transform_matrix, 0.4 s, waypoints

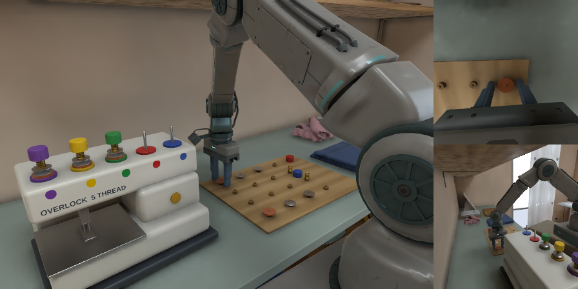R 611 -110 26, 0 1 -100, 100 8 0, 47. Base. Camera -44 329 418, 79 -51 -34, -55 -83 -2
matrix: -0.082 0.997 0.002 0.611 0.997 0.082 0.008 -0.110 0.008 0.002 -1.000 0.026; gripper: 0.047
base: 0.000 0.000 0.000

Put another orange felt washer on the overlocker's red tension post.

matrix: -0.082 0.997 0.002 0.611 0.997 0.082 0.008 -0.111 0.007 0.003 -1.000 0.031; gripper: 0.024
